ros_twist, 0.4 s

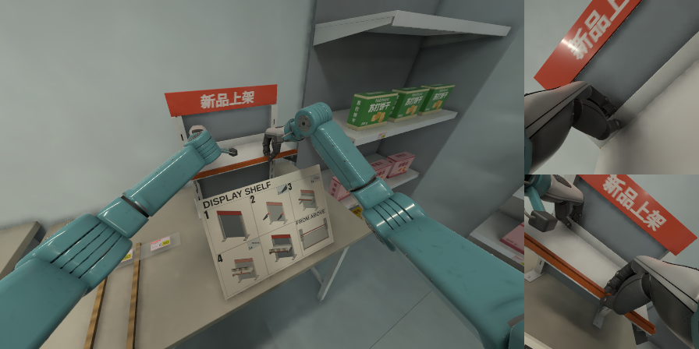R 687 -152 293, 19 18 -97, 94 24 23, 5, tips 16 34 124, 21 53 125, 8 54 125. L 779 80 305, 59 19 -79, -77 -16 -62, 0, tips 16 -38 122, 22 -52 125, 5 -52 124. Base. Head -12 35. Camera 167 -18 589, 80 -17 -57, -21 -98 0

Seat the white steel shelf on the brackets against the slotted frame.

right_twist: {linear: {x: -0.002, y: 0.000, z: -0.013}, angular: {x: 0.00, y: 0.00, z: 0.00}}
right_gripper: {position: 0.000}
right_thumb: {thumb_x: -0.004, thumb_y: -0.021, thumb_z: 0.015}
right_index: {index_x: 0.001, index_y: 0.013, index_z: 0.008}
right_middle: {middle_x: 0.000, middle_y: 0.005, middle_z: 0.003}
left_twist: {linear: {x: -0.001, y: 0.000, z: -0.010}, angular: {x: 0.00, y: 0.02, z: 0.00}}
left_gripper: {position: 0.000}
left_thumb: {thumb_x: -0.004, thumb_y: 0.017, thumb_z: 0.012}
left_index: {index_x: 0.001, index_y: -0.014, index_z: 0.009}
left_middle: {middle_x: 0.000, middle_y: -0.006, middle_z: 0.005}
cmd_vel: {linear: {x: 0.000, y: 0.000}, angular: {z: 0.000}}
head: {pan: 0.00, tilt: 0.00}
